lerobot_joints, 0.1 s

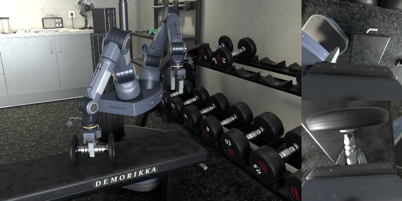R joints 56 36 -39 100 33 37 -135, 96 -606 497, -2 4 -100, -42 91 5, 32. L joints -46 45 8 94 -21 59 111, 340 -121 677, 0 0 -100, 71 -70 0, 79. Torso joints 225. Camera 763 -1534 1096, -36 88 -31, 93 37 -2
{"right_j1.pos": 56.4, "right_j2.pos": 35.9, "right_j3.pos": -38.5, "right_j4.pos": 99.8, "right_j5.pos": 32.9, "right_j6.pos": 36.7, "right_j7.pos": -134.7, "right_grip.pos": 29, "left_j1.pos": -45.5, "left_j2.pos": 44.7, "left_j3.pos": 7.8, "left_j4.pos": 94.2, "left_j5.pos": -20.7, "left_j6.pos": 59.4, "left_j7.pos": 110.5, "left_grip.pos": 72, "t1.pos": 224.8}

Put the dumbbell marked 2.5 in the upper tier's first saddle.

{"right_j1.pos": 56.6, "right_j2.pos": 35.8, "right_j3.pos": -38.2, "right_j4.pos": 100.0, "right_j5.pos": 33.2, "right_j6.pos": 36.2, "right_j7.pos": -135.0, "right_grip.pos": 0, "left_j1.pos": -45.5, "left_j2.pos": 44.7, "left_j3.pos": 7.8, "left_j4.pos": 94.2, "left_j5.pos": -20.7, "left_j6.pos": 59.4, "left_j7.pos": 110.5, "left_grip.pos": 72, "t1.pos": 224.8}
